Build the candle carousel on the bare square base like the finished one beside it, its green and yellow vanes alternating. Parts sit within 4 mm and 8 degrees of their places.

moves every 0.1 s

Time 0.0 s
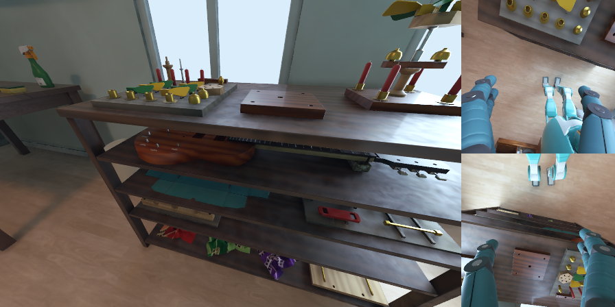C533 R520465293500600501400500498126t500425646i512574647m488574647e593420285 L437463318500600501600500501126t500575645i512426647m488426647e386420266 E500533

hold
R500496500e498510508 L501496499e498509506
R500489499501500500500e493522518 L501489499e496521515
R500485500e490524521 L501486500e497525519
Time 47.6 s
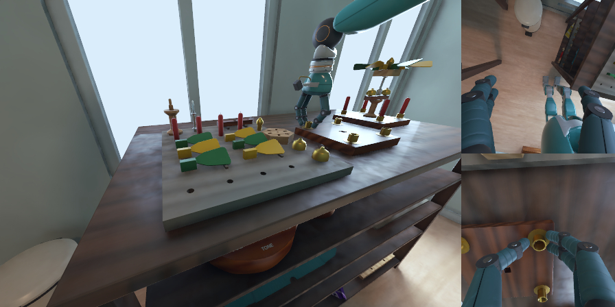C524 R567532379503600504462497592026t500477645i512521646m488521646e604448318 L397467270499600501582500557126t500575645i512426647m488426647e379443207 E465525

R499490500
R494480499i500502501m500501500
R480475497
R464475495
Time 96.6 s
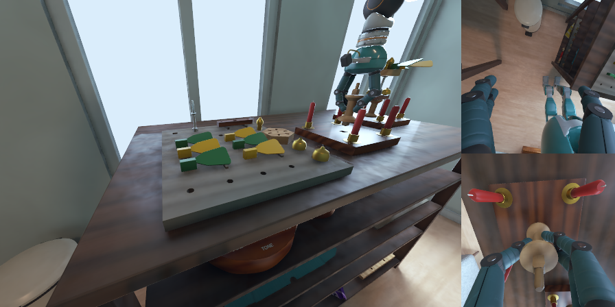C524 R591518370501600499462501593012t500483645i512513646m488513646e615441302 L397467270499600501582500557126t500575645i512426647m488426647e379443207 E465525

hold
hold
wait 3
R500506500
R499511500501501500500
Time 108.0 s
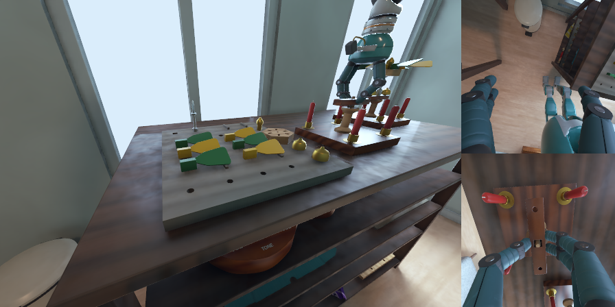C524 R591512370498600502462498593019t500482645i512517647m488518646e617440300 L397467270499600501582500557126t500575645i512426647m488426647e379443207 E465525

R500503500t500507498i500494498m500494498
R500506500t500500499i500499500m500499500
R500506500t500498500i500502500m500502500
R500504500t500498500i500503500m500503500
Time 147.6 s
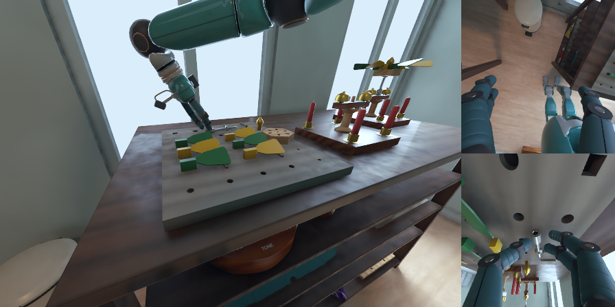C524 R481529369545586524452501587023t500481645i512525648m488517646e526467335 L397467270499600501582500557126t500575645i512426647m488426647e379443207 E465525

R492463496i500495499e494473497
R495457497t500498501i500495499e496463496
R498463499e498468496
R499473499e499476496
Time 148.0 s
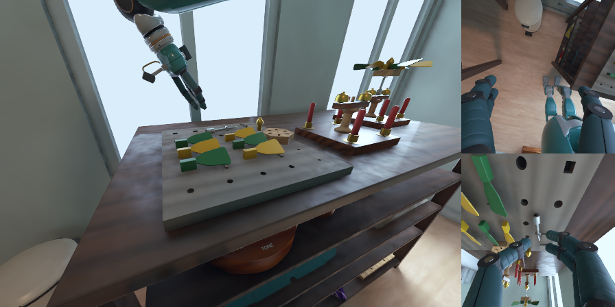C524 R478513368544586524452501587023t500480645i512520647m488519646e524454333 L397467270499600501582500557126t500575645i512426647m488426647e379443207 E465525

R500487500e499486497
Re499496499
hold
hold
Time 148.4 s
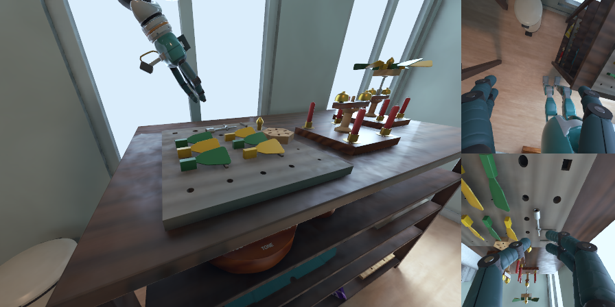C524 R478510368545586524452501588023t500479646i512520647m488519646e524451333 L397467270499600501582500557126t500575645i512426647m488426647e379443207 E465525

hold
hold
hold
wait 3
R500492500t500494500i500506500m500506501
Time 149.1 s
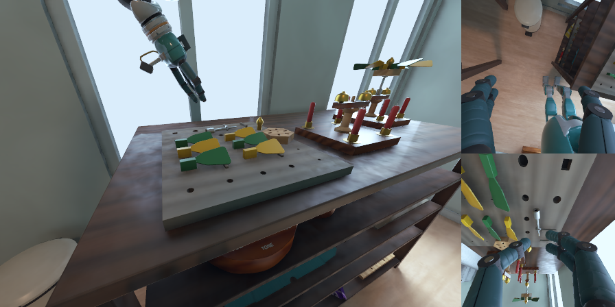C524 R479509368545586524452501588023t500479646i512520647m488520646e524451333 L397467270499600501582500557126t500575645i512426647m488426647e379443207 E465525

R501485500500499500500e501488498
R501485500500493500500e504482498
R502490500501487498500m500503500e510485499
R505495500501482497500e512489502
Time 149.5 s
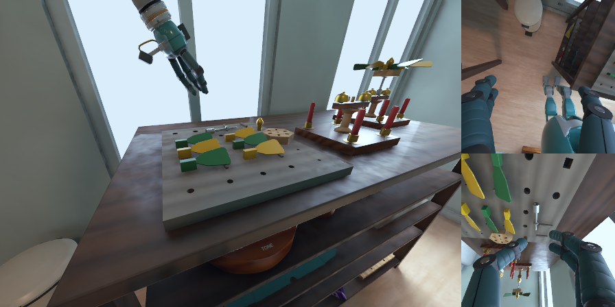C524 R479504368543585530440501580035t500473646i512526647m488525647e526445332 L397467270499600501582500557126t500575645i512426647m488426647e379443207 E465525

R505497501501479497500
R506500501501477496500
R505500501501477496500
R505503501500478496500
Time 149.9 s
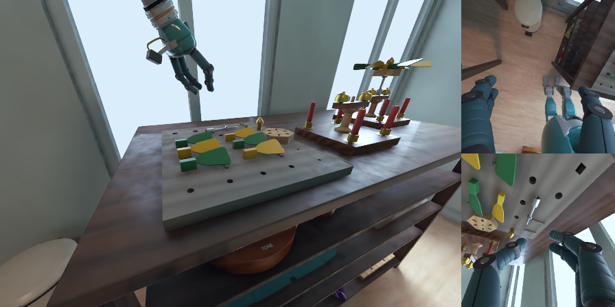C524 R481504369535582545417504556035t500473646i512526647m488526647e533442334 L398467270499600501582500557126t500575645i512426647m488426647e379443207 E465525

R505504501500478496500
R504504501499477496500
R504503501499477495500
R504503501499478495500
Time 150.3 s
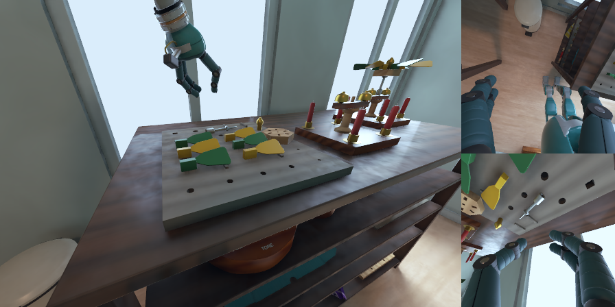C524 R483505369523581554404511525035t500473646i512526647m488526647e541441335 L397467270499600501582500557126t500575645i512426647m488426647e379443207 E465525

R504503501499478495500
R504503501499478495500
R503504501498478495500
R503504501498478495500
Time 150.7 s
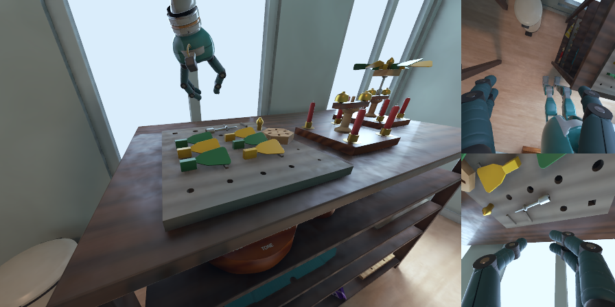C524 R484507370511581558402519491035t500473646i512526647m488526647e549441336 L397467270499600501582500557126t500575645i512426647m488426647e379443207 E465525

R503503501498478495500
R503504501497478495500
R503504501497478494500
R503504501497478494500
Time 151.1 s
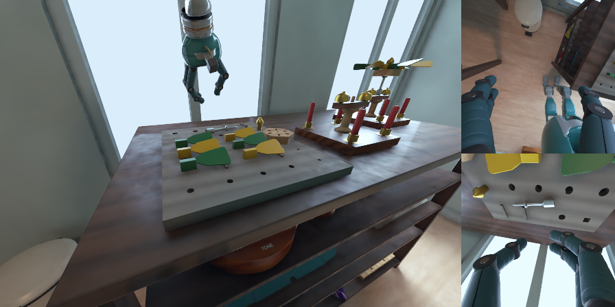C524 R485508370498583556412526459035t500473646i512526647m488526647e558442335 L397467270499600501582500557126t500575645i512426647m488426647e379443207 E465525

R502503501497478494500
R502503501496478494500e515496497
R502504501496478494500
R501503501496478494500
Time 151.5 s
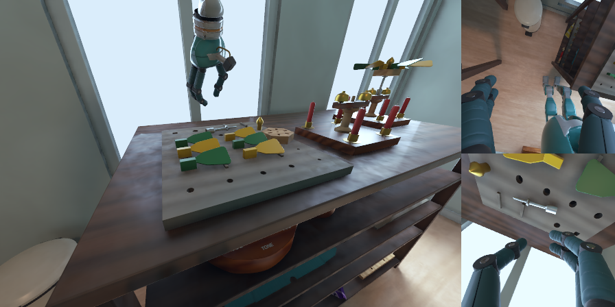C524 R485510370489586550433530432035t500473646i512526647m488526647e564441335 L397467270499600501582500557126t500575645i512426647m488426647e379443207 E465525

R502504501495478493500
R502504501495478493500
R501504502495479493500
R501503502495479493500
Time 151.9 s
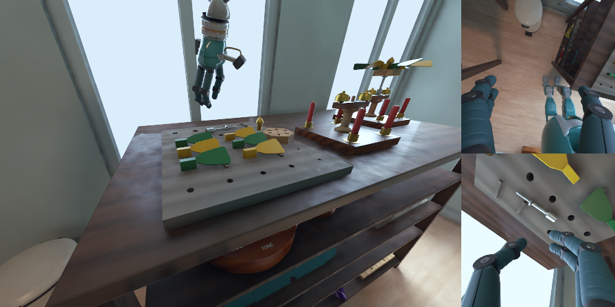C524 R486512371484591538462530413035t500473646i512526647m488526647e567442334 L397467270499600501582500557126t500575645i512426647m488426647e379443207 E465525

R500503501495478493500
R500504501494478493500
R500505501494479492500
R501504501494479492500e491501502
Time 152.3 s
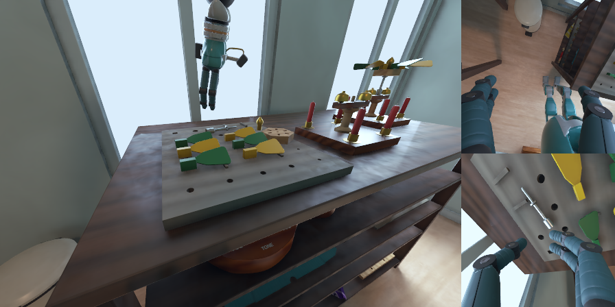C524 R486514371484596525495524403035t500473646i512526647m488526647e566443335 L397467270499600501582500557126t500575645i512426647m488426647e379443207 E465525

R501504501494479492500e489500502
R500504501493479492500
R500506501493480492500
R499505501493480492500
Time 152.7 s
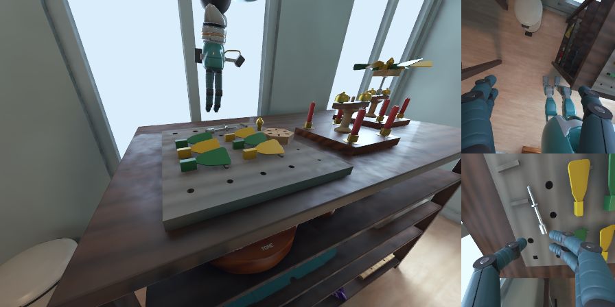C524 R487516371491599511527513404035t500473646i512526647m488526647e561445336 L397468270499600501582500557126t500575645i512426647m488426647e379443207 E465525

R499505501493480492500
R499506501493481493500
R500508501494484493500
R500513500497491496500
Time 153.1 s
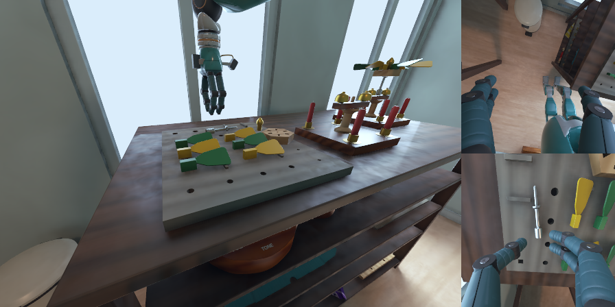C524 R487519371500600500551500414035t500473646i512526647m488526647e553448337 L397467270499600501582500557126t500575645i512426647m488426647e379443207 E465525

R500516500
R501511500
hold
R500500500
hold
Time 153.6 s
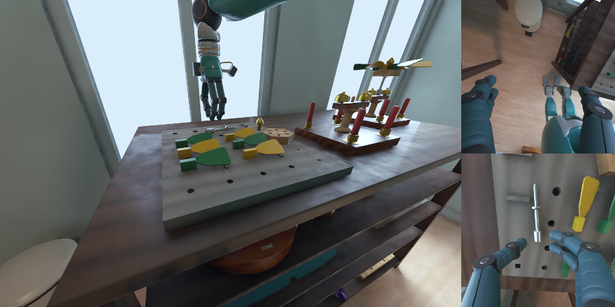C524 R487523371500600500551500414035t500473646i512526647m488526647e552450338 L397467270499600501582500557126t500575645i512426647m488426647e379443207 E465525

hold
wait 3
R503507502498499503500e502501501
R505515503496499505500
R504521502496500505500
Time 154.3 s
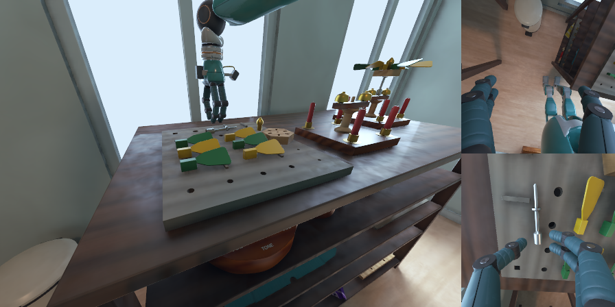C524 R488526372496600497552500415035t500473646i512526647m488526647e554451338 L397468270499600501582500557126t500575645i512426647m488426647e379443207 E465525

R500524500497500505500
R498520500
R498513499
R499506499
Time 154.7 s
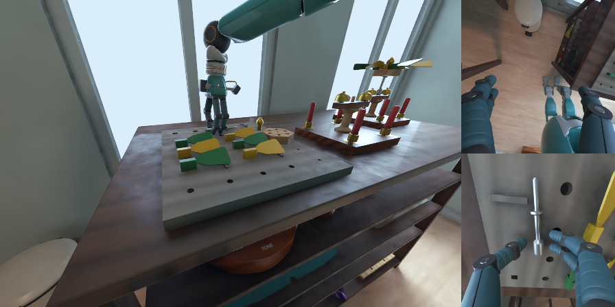C524 R487534372492600494552499415035t500473646i512526647m488526647e555456338 L397467270499600501582500557126t500575645i512426647m488426647e379443207 E465525

hold
hold
Rt500505500i500495500m500494500
hold
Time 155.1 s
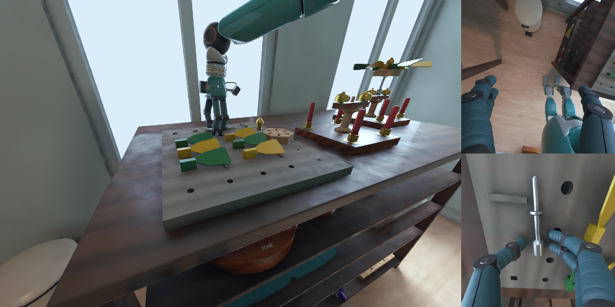C524 R487534372492600495552500415033t500475646i512525647m488524647e555456339 L397467270499600501582500557126t500575645i512426647m488426647e379443207 E465525

Rt500505500i500495500
Rt500505500i500499500m500494500
R500501501t500505500m500494500
Rt500505500m500494500
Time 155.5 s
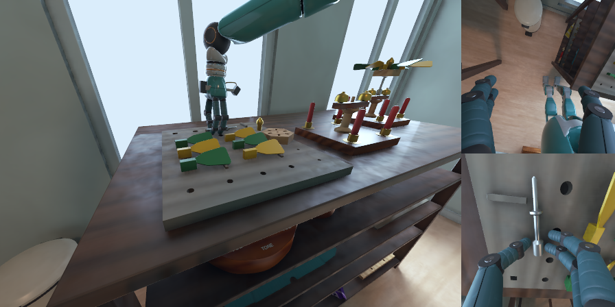C524 R487534372492600495552499415023t500481646i512524647m488517647e555456339 L397467270499600501582500557126t500575645i512426647m488426647e379443207 E465525

Rt500505500m500494500
Rt500505500m500494500
Rt500501500m500499500
Rt500507497i500492498m500494497
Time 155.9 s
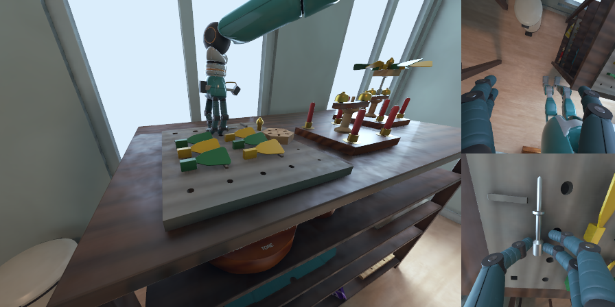C524 R487534372492600495552500415019t500483646i512525647m488514648e555456339 L397467270499600501582500557126t500575645i512426647m488426647e379443207 E465525

Rt500514494i500486496m500489495
Rt500519491i500482494m500485493
Rt500516492m500484493
Rm500482492
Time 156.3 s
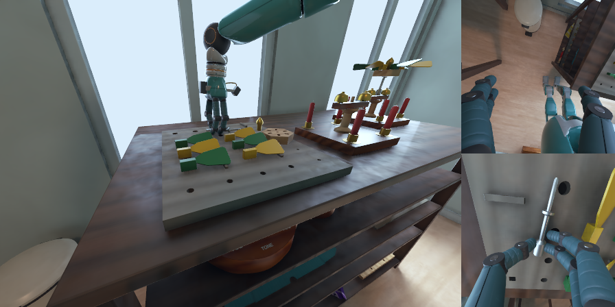C524 R488535371492600494552499415012t500490643i512522646m488516647e555456339 L398467270499600501582500557126t500575645i512426647m488426647e379443207 E465525

Rt500512494m500479491
Rt500511495
hold
hold
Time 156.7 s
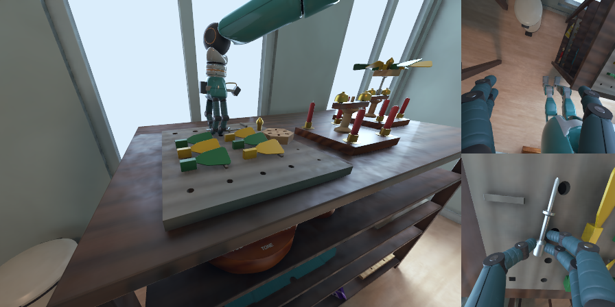C524 R488535371492600494552499414012t500489643i512521646m488515647e555456339 L397467270499600501582500557126t500575645i512426647m488426647e379443207 E465525

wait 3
Rt500509497i500486496m500483493
R499499503t500508497i500487496m500484493
R499498503t500507498i500488497m500485494
Rt500507498i500489497m500484494
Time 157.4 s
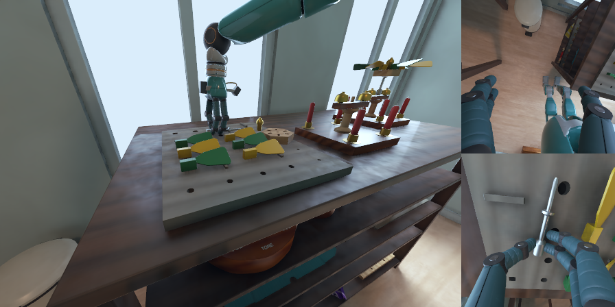C524 R488534371492600494552499414012t500489644i512521646m488515647e555456339 L397467270499600501582500557126t500575645i512426647m488426647e379443207 E465525

Rt500506497m500483493
Rt500506497i500490496m500484493
hold
Rm500486494
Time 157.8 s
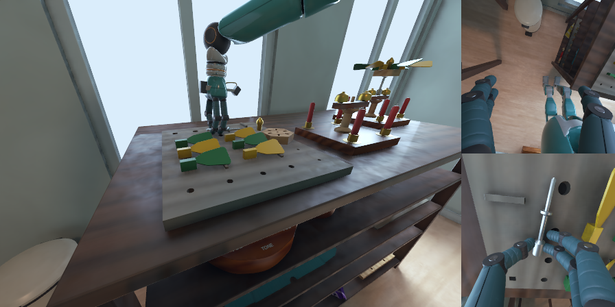C524 R488534371492600494552499414014t500487644i512522647m488514647e555456339 L397467270499600501582500557126t500575645i512426647m488426647e379443207 E465525

hold
Ri500490497m500487495
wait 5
R499498501t500504499i500492498m500490496
R500497501t500503499i500494498m500491497
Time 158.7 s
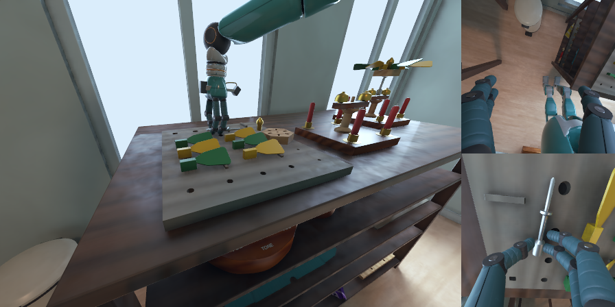C524 R488534371492600494552499415014t500487644i512522647m488514647e555456339 L397467270499600501582500557126t500575645i512426647m488426647e379443207 E465525

R500497501t500502499m500492497
Rt500502499i500498499m500493497
Rm500494498
Rt500502500i500502501
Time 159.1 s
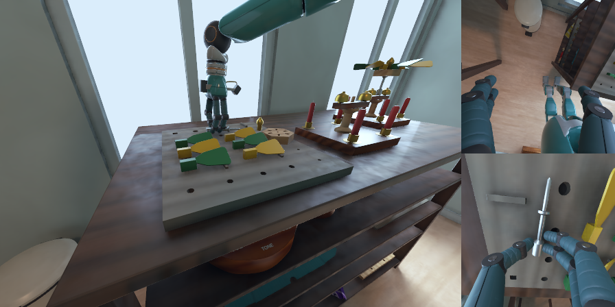C524 R488534371492600495552500415013t500485645i512517645m488513646e555456338 L397467270499600501582500557126t500575645i512426647m488426647e379443207 E465525

hold
Rm500495499
hold
Ri500501500
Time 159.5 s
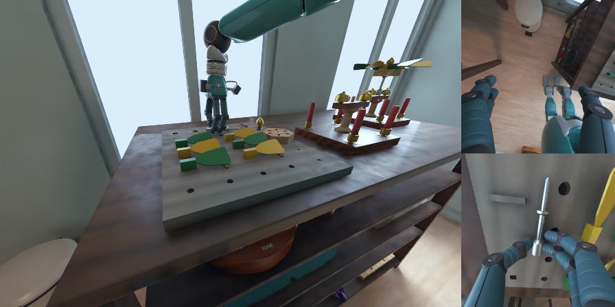C524 R488534371492600495552500415014t500484646i512518646m488513647e555456338 L397467270499600501582500557126t500575645i512426647m488426647e379443207 E465525

hold
hold
Rm500496498
hold
hold
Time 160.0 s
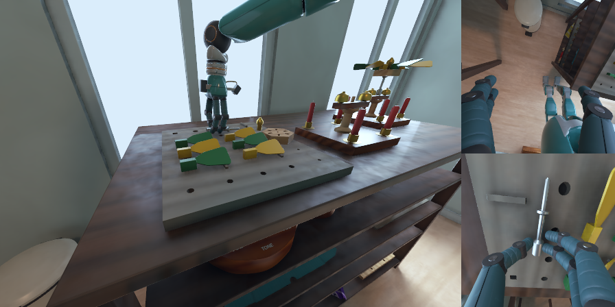C524 R488534371492600495552500415015t500484646i512519646m488513647e555456338 L397467270499600501582500557126t500575645i512426647m488426647e379443207 E465525

Rt500507497i500497499m500493497
Rt500513494i500492498m500488495
Rt500518491i500488496m500484493
Rm500483493
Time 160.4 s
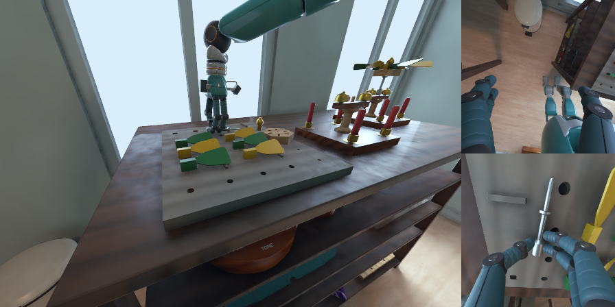C524 R488534371492600495552500415010t500487645i512515645m488513647e555456338 L397467270499600501582500557126t500575645i512426647m488426647e379443207 E465525

Rm500482492
Rt500516493m500481492
hold
hold
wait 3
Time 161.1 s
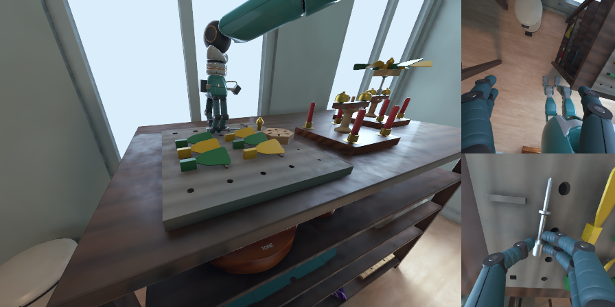C524 R488534371492600495552500415010t500487644i512514644m488513647e555456338 L397467270499600501582500557126t500575645i512426647m488426647e379443207 E465525

R500492500
R501482500
R504470499501498500500
R509464499503497501500e514479496
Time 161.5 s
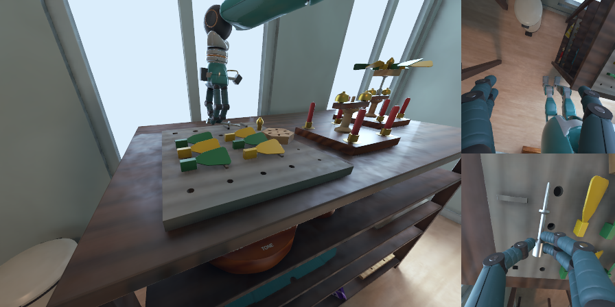C524 R489524371492600496554501416008t500488644i512512644m488514647e557453338 L397467270499600501582500557126t500575645i512426647m488426647e379443207 E465525

R519466499508493502500
R528474499512489502500i500496499m500480491
R532481498513487502500
R533486498513487502500
